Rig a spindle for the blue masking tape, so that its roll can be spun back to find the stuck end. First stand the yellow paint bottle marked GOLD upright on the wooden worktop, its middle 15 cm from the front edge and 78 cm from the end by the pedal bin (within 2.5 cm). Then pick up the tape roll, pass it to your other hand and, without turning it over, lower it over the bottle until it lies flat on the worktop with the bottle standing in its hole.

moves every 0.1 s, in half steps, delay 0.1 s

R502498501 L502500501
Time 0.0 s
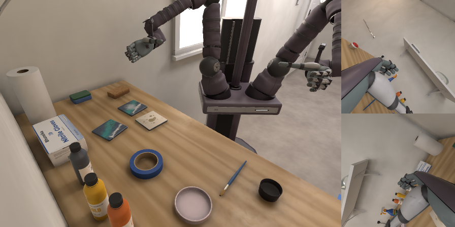C534 R476557454531485406409522466114t515476637i521609641m504609641r487610636l472611618e555518546 L603561400403483480479509597114t515524637i521391641m504391641r487390636l472389618e683520498

hold
Ri501500500r500488501l500497502
Ri502500500m501500500r501451491l498472508 L500498500
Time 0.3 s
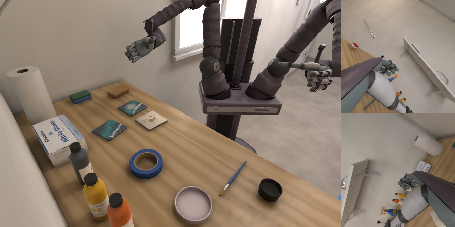C534 R476557454531485406409522466114t515476637i521609641m504609641r487609636l472611618e555518546 L603561400403483480479509597114t515524637i521391641m504391641r487390636l472389618e683520498

Ri502500500m502500500r502430464l501433494
Rm502500500r503444438l505427459
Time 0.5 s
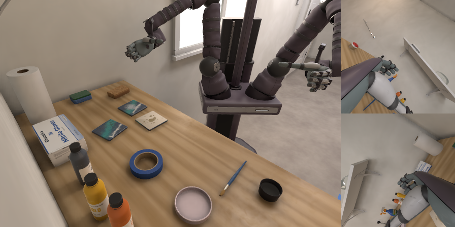C534 R476557454531485406409522466114t515476637i523609641m505609641r488572631l470590625e555518546 L603561399403483480479509597114t515524637i521391641m504391641r487390636l472389618e683520498

Rr502475453l506459441
Rl504491458
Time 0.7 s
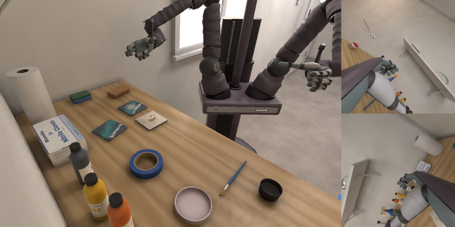C534 R476557454531485406409522466114t515475637i523609641m506609641r490533585l475531594e555518546 L603561399403483480479509597114t515524637i521391641m504391641r487390636l472389618e683520498

Rr501499492l502502482
Rr500500494l501501494
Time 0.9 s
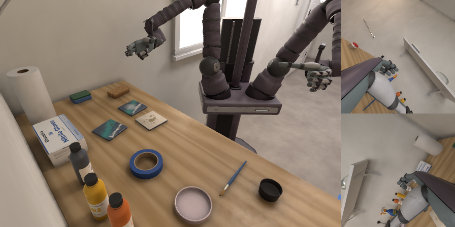C534 R476557454531485406409522466114t515475637i523609641m506609641r491532576l477531567e555518546 L603561399403483480479509597114t515524637i521391641m504391641r487390636l472389618e683520498

Rr500501496 Lt500501499i500498499
Lt500507496i500491495m500495497r500498499l500499500
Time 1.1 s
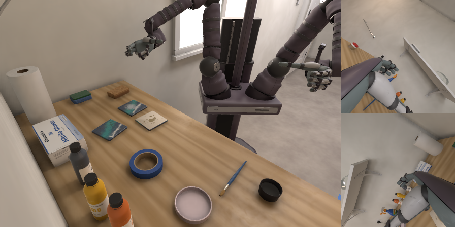C534 R476557454531485406409522466114t515475637i523609641m506609641r491532571l478532563e555518546 L603561399403483480479509597114t515524637i521391641m504391641r487390636l472389618e683520498

Lt500516491i500484490m500486492r500491495l499494497
Lt500519488i500483488m500482488r500487491l499490494
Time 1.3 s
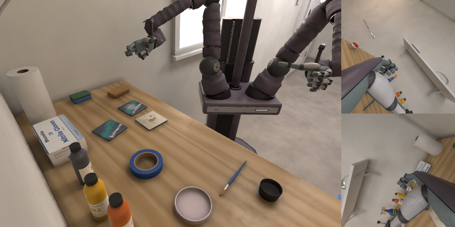C534 R476557454531485406409522466114t515475637i523609641m506609641r491532570l478532563e555518546 L603561399403483480479509597114t515529635i521385637m504387639r487388635l472389618e683520498

Lt500515487i500489490m500483487r500485489l498482486
Li500491493m500491492r500485488l498487490
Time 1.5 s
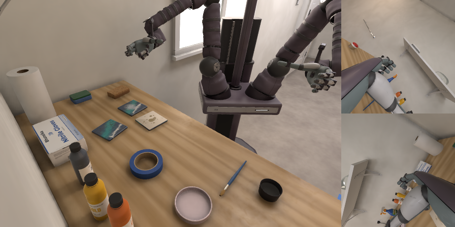C534 R476557454531485406409522466114t515475637i523609641m506609641r491532570l478532563e555518546 L603561399403483480479509597114t515543626i521373629m504374630r487379629l471381613e683520498

Lt500503496i500495496m500495496r500489492l499491492
Lm500498498l499495495
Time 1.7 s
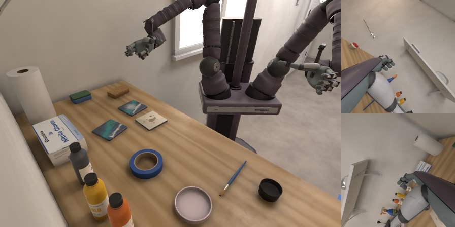C534 R476557454531485406409522466114t515475637i523609641m506609641r491532570l478532563e555518546 L603561399403483480479509597114t515547621i521368625m504368625r487369621l470371605e683520498

Rt500501501i500499500m500499500
R497502489501498503500t500511502i500488500m500488500
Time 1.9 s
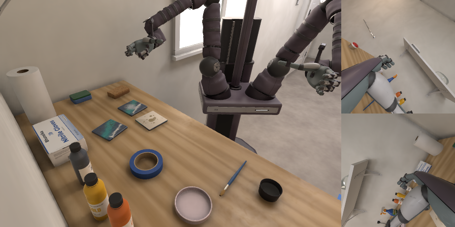C534 R476557454531485406409522466114t515475637i523609641m506609641r491532570l478532563e555518546 L603561399403483480479509597114t515548620i521367624m504367623r487366619l469368601e683520498

R492504468506494506500 Ll500499499
R485510437512488511500t500514501i501489500m500488500
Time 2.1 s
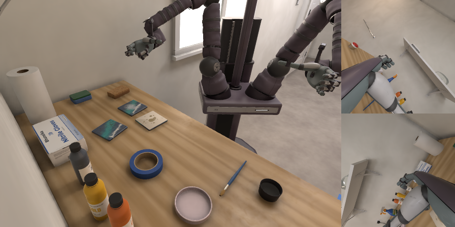C534 R476557453532485406409521466104t515483639i523601641m506602641r491532570l478532563e555518546 L603561400403483480479509597114t515548620i521367623m504367623r487366619l469367600e683520498

R476514407517482514500t500507500i501490500m500489500
R471516383522480519500t500506500i500495500m500495500
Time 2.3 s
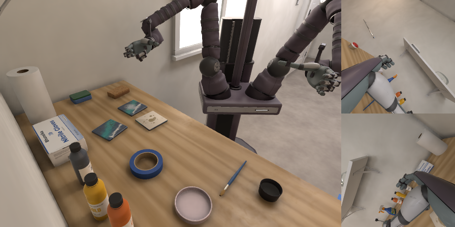C534 R475558448536490407409520463089t515490640i524595641m506595641r491532570l478532563e552518544 L603561400403483480479509597114t515548620i521367623m504367623r487366619l469366600e683520498

R469518371525478521500t500504500i500495500m500496500
R470518364525480521500t500507501i500498500m500498500r500500499l500500499
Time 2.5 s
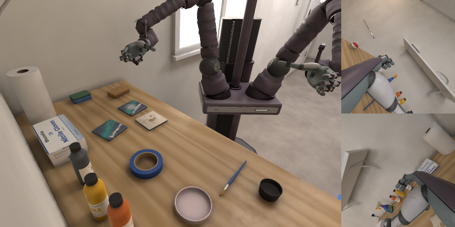C534 R472560438542498409411517458082t515493639i524591641m506591641r491532570l478532563e544517539 L603561399403483480479509597114t515548620i521367623m504367623r487366619l469366600e683520498

R470518364528482520500t500516501i499493500m500492499r500500497l500500497
R473518364528484520500t500499500i500499500m500499500r500499500l500499500
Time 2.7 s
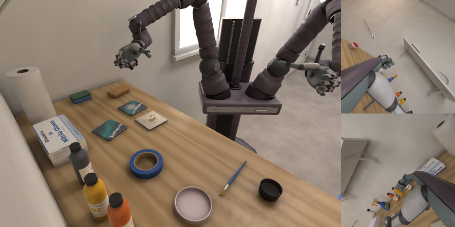C534 R470562427548508412413516454076t515498640i524589641m506589641r491532570l478532562e537518532 L603561399403483480479509597114t515548620i521367623m504367623r487366619l469366600e683520498

R473518364529486518500i500501500r500500501l500500501
R473518364530490521500
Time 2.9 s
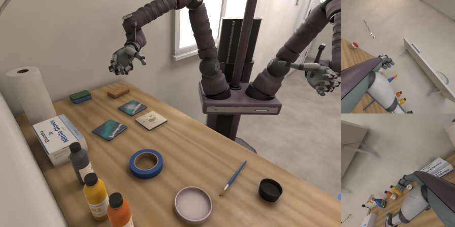C534 R468565415551518416414515451071t515500640i524587641m506587640r491532569l478531562e530518526 L603561399403483480479508597114t515548620i521367623m504367623r487366619l469366600e683520498

R473518364530494521500
R474520365530496521500
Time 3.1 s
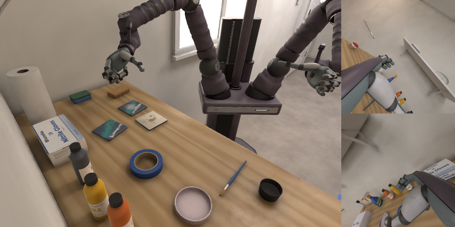C534 R465567404553528420415514449077t515496640i524588641m506588641r491532570l478532562e525520518 L603561399403483480479508597114t515548620i521367623m504367623r487366619l469366600e683520498

R473524366529500523500
R475526367529502525500
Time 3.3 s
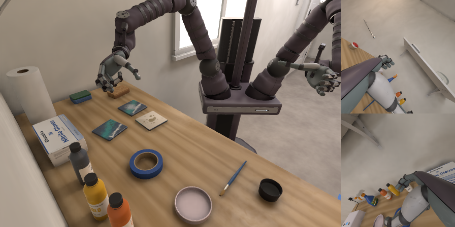C534 R463570393553538424416514448078t515495640i524588641m506588641r491532570l478532563e520522511 L603561399403483480478508597114t515548620i521367623m504367623r487366619l469366600e683520498

R477530368528506527500
R477532368527508529500 L503498504
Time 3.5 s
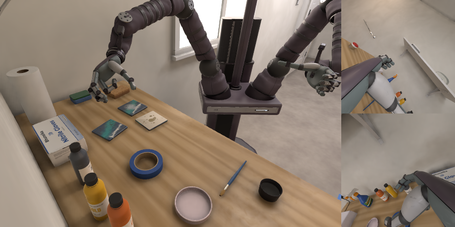C534 R460573382550548428415513450078t515495640i524588641m506588641r491532570l478532563e517525503 L603561399403483480478508597114t515548620i521367623m504367623r487366619l469366600e683520498

R479536369526510531500
R480540370525512534500
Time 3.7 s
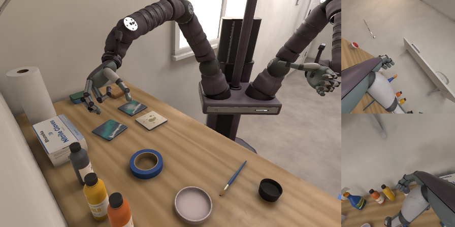C534 R458577371544558432413510452078t515495640i524588641m506588641r491532570l478532563e515529493 L603561399403483480478508597114t515548620i521367623m504367623r487366619l469366600e683520498

R482546371524514536500
R483548374523514538500
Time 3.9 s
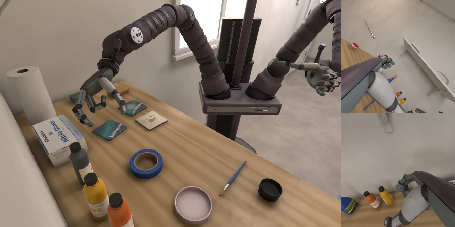C534 R456581360537567435411505455078t515495640i524588641m506588641r491532570l478532563e516533482 L603561399403483480479508597114t515548620i521367623m504367623r487366619l469366600e683520498

R484552377522514539500
R488548390519514536500
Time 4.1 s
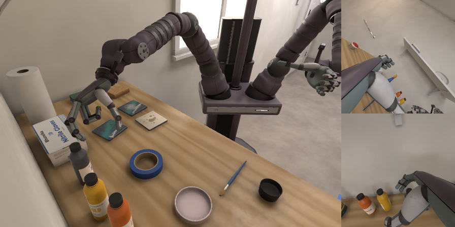C534 R453586349527574439409499458078t515495640i524588641m506588641r491532570l478532563e519539470 L603561399403483480478508597114t515548620i521367623m504367623r487366619l469366600e683520498

R491542408515512531500
R493528439508508523500
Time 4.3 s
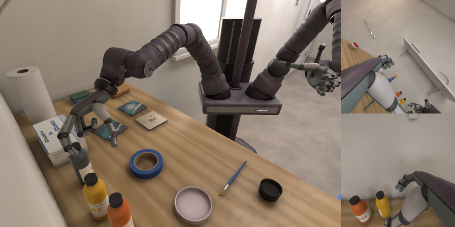C534 R452591340517580443408492461078t515495640i524588641m506588641r491532570l478532563e522547459 L603561399403483480478508597114t515548620i521367623m504367623r487366619l469366600e683520498

R497514469504504514500
R499504490
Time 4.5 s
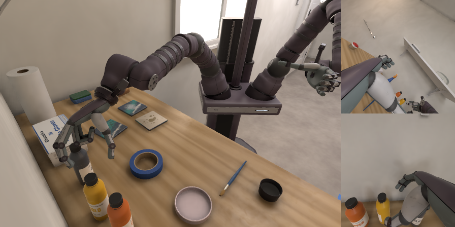C534 R451593335511583445408487463078t515495640i524588641m506588641r491532570l478532563e524555452 L603561399403483480479508597114t515548620i521367623m504367623r487366619l469366600e683520498

hold
hold
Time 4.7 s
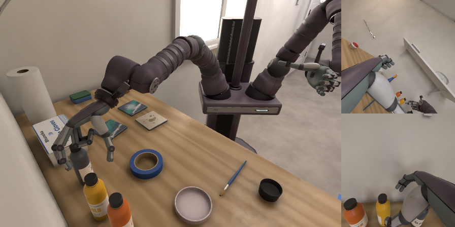C534 R451594334510583445408486463078t515495640i524588641m506588641r491532570l478532563e524557450 L603561399403483480479509597114t515548620i521367623m504367623r487366619l469366600e683520498

hold
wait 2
R500496504
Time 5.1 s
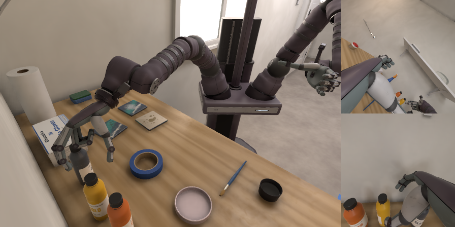C534 R451594334509583445408486463078t515495640i524588641m506588641r491532570l478532563e524557450 L603561399403483480479509597114t515548620i521367623m504367623r487366619l469366600e683520498

hold
hold
R500496504
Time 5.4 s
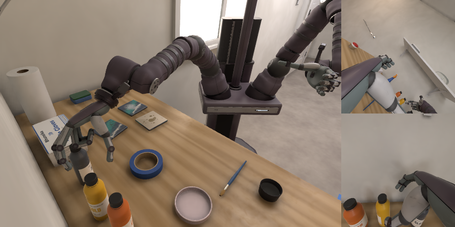C534 R450594334509583445408486463078t515495640i524588641m506588641r491532570l478532563e524557450 L603561399403483480479509597114t515548620i521367623m504367623r487366619l469366600e683520498

hold
hold
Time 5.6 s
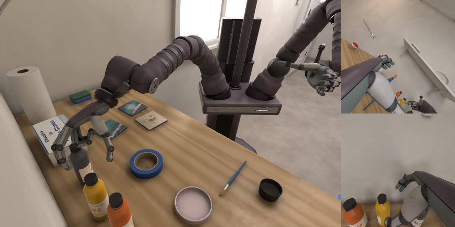C534 R450594334509583445408486463078t515495640i524588641m506588641r491532570l478532563e524557450 L603561399403483480479509597114t515548620i521367623m504367623r487366619l469366600e683520498

R504500502t500501500i500499500m500499500
R506510494t500505500i500495500m500495500
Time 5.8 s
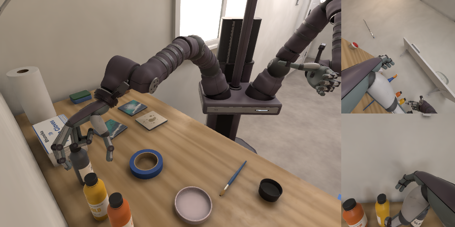C534 R450594334509583445408486463078t515495640i524588641m506588641r491532570l478532563e524557450 L603561399403483480479509597114t515548620i521367623m504367623r487366619l469366600e683520498

R508522486
R509536475t500504500i500495500m500495500
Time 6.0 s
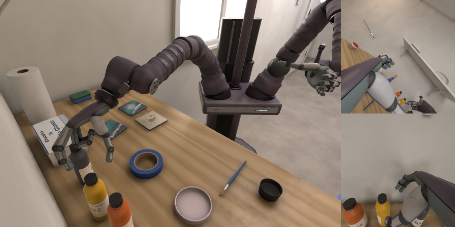C534 R451595334509583445408486463072t515498640i524585641m506585641r491532570l478532563e524557450 L603561399403483480479509597114t515548620i521367623m504367623r487366619l469366600e683520498

R510546469t500504500i500495500m500495500
R510550465
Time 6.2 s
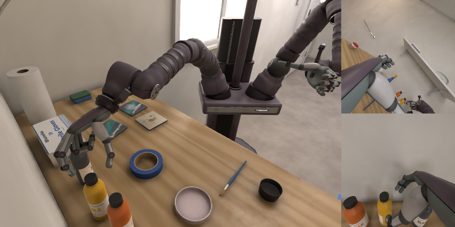C534 R451598331509583445408486463067t515500640i524582641m506582641r491532570l478532563e524559448 L603561399403483480479508597114t515548620i521367623m504367623r487366619l469366600e683520498

R510552465t500503500
R510546469t500502500i500498499m500498499
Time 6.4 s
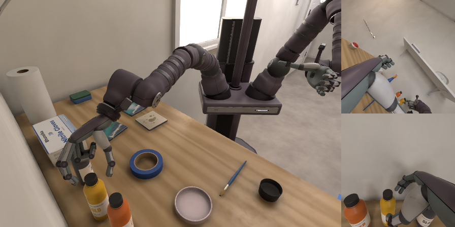C534 R452602328509583445408486463062t515503640i524580641m506580641r491532570l478532563e524564446 L603561399403483480479508597114t515548620i521367623m504367623r487366619l469366600e683520498

R509538475t500511500i500494499m500494499r500500497l500500498
R506522485t500502500i500499500m500499500r501500500l501500500
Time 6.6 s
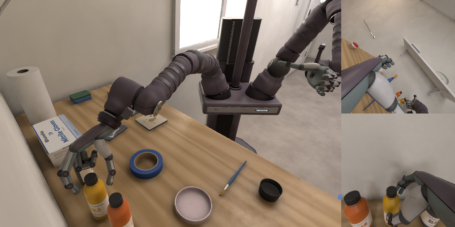C534 R453607325509583445408486463058t515505640i524578640m506578640r491532570l478532562e524569443 L603561399403483480479508597114t515548620i521367623m504367623r487366619l469366600e683520498

Rt500498500i500503501m500502501r500500501l500500501
Rt499494500
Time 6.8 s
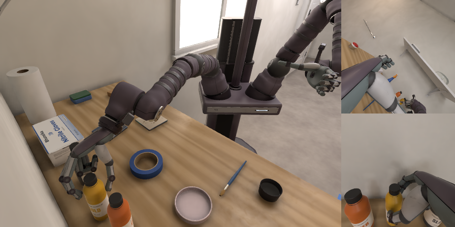C534 R453609324509583445408486463053t515508640i524577640m506577640r492532569l478532562e524572442 L603561399403483480479508597114t515548620i521367623m504367623r487366619l469366600e683520498

Rt500497500i500502500
Rm500501500
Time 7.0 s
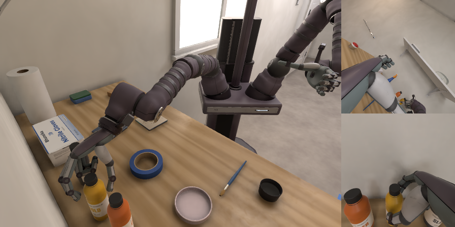C534 R453609324509583445408486463060t515504640i524580641m506579641r491532570l478532563e524573442 L603561399403483480479509597114t515548620i521367623m504367623r487366619l469366600e683520498

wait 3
R504496502
hold
hold
R504500502t500513500i500488500m500488500
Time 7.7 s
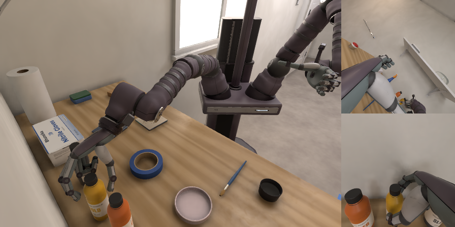C534 R453609324509583445408486463060t515504640i524580641m506580641r491532570l478532563e524573442 L603561399403483480479509597114t515548620i521367623m504367623r487366619l469366600e683520498

R504502505
Ri500488500m500487500
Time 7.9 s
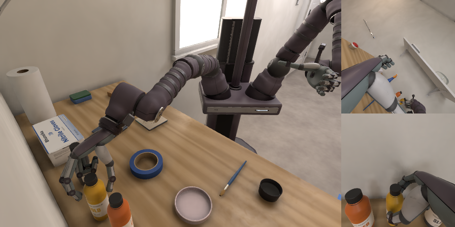C534 R453609324509583445408486463047t515511640i524573641m506573641r491532570l478532563e524573442 L603561399403483480479509597114t515548620i521367623m504367623r487366619l469366600e683520498

Rt500500499i499497499m500498498
R501500503t501518497i498491497m500492496r500500497l500500497
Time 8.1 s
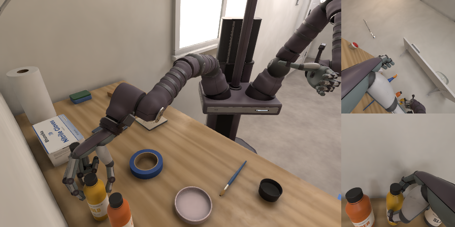C534 R454609324509583445408486463043t515511640i524569641m506568642r491532570l478532563e524572442 L603561399403483480479509597114t515548620i521367623m504367623r487366619l469366600e683520498

Rt502534492i498484494m500486493r500500496
Rt503539490i498482494m500483493l500500497
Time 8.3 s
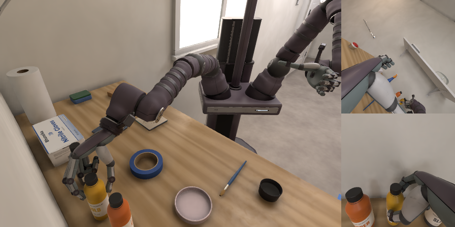C534 R454609324509583445408486463041t515512640i523569640m506568640r491532568l478532561e524572442 L603561399403483480479509597114t515548620i521367623m504367623r487366619l469366600e683520498

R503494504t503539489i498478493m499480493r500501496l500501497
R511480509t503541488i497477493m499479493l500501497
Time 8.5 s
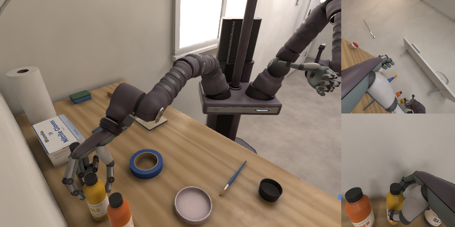C534 R454609324509583445408486463040t515513639i524569640m506568639r491533566l478532559e524572442 L603561399403483480479508597114t515548620i521367623m504367623r487366619l469366600e683520498

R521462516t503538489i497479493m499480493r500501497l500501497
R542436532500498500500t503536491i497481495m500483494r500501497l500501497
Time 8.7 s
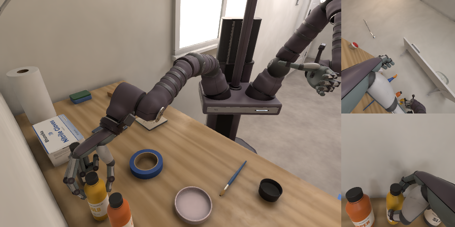C534 R454609324509583445408486463039t515513640i524568640m506567640r491533564l478533557e525571442 L603561399403483480479508597114t515548620i521367623m504367623r487366619l469366600e683520498

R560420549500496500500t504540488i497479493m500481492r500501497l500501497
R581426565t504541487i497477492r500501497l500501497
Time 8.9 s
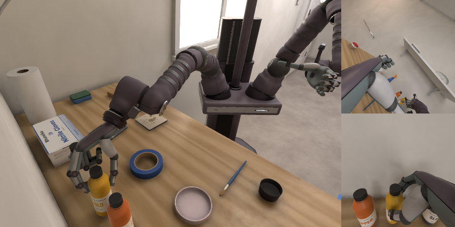C534 R458603327510583445408486462039t515513640i524568641m506567640r491534561l478534555e527565444 L603561399403483480479509597114t515548620i521367623m504367623r487366619l469366600e683520498

R593442576500496500500m500480492r500501497
R599466585r500501498l499501498
